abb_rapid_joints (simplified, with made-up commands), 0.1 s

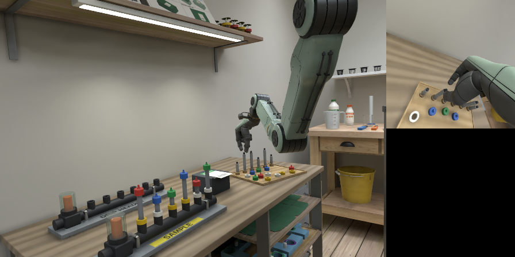R joints 64 30 87 11 -79 -16, 431 -584 133, 3 -3 -100, 69 -72 4, 11, tips 20 35 149, 21 78 150, 8 52 89, -13 48 79. Torso joints 655. Base. Camera 102 762 378, 40 -91 -10, -92 -40 -6
MoveAbsJ [63.9,30.0,86.9,11.3,-78.9,-16.3], v10, fine, tool0;
g_MoveTo 11.3;
Set_thumb [19.5,34.7,149.0];
Set_index [21.0,77.7,150.2];
Set_middle [7.6,52.5,89.4];
Set_ring [-13.3,47.9,79.4];
Set_torso [655.5];
Set_base [0.0,0.0,0.0];

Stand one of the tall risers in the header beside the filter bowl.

MoveAbsJ [63.9,28.8,84.7,11.5,-75.6,-17.0], v150, fine, tool0;
g_MoveTo 11.5;
Set_thumb [19.6,35.2,148.5];
Set_index [20.9,78.1,150.3];
Set_middle [7.8,52.4,88.7];
Set_ring [-13.3,47.9,79.5];
Set_base [0.1,0.0,0.0];
